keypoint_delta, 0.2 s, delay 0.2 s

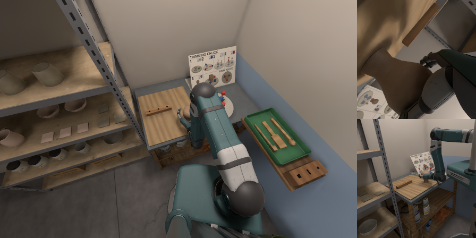R 75 766 521, 35 9 93, -94 0 35, 96, tips 15 -24 117, 21 118 117, 5 113 122. Camera 869, 0 85 53, 100 0 0

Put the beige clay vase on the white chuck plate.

R499456511501573474505573485t501503502i500495503m499500500
